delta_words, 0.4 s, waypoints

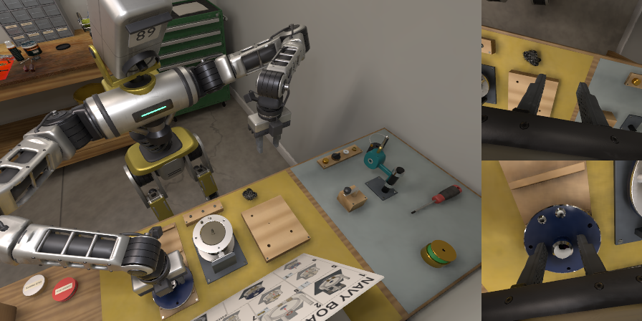R -213 659 161, 0 100 0, 90 0 43, 44. L 61 506 507, 0 100 1, 90 -1 43, 46. Base. Camera 692, -3 75 66, 100 5 0

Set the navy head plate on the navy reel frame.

R right 0 tipaway 0 close 44 L up 1 B500500500
